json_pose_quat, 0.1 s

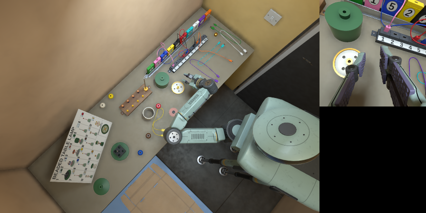R 630 -208 131, 66 -20 -73, -5 -97 22, 27. Base. Camera 552 328 1440, 10 -21 -97, -87 -49 1
{"arm": {"position": [0.630, -0.208, 0.131], "rotation": [0.112, 0.929, 0.015, 0.352], "gripper": 0.027}, "base": [0.000, 0.000, 0.000]}

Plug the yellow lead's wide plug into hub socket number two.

{"arm": {"position": [0.626, -0.153, 0.123], "rotation": [0.102, 0.951, 0.037, 0.291]}}
